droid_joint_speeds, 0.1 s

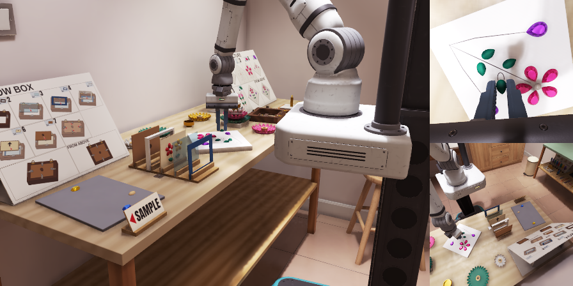R joints 26 41 123 1 16 -137, 446 -185 821, 0 1 -100, 94 35 0, 13. Torso joints 543. Base. Camera -43 1089 1200, 36 -88 -31, -93 -37 0

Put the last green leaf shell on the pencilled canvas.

[0.00, 0.00, 0.00, 0.00, 0.00, 0.00, 0.88, 0.000, 0.000, 0.000, 0.00]
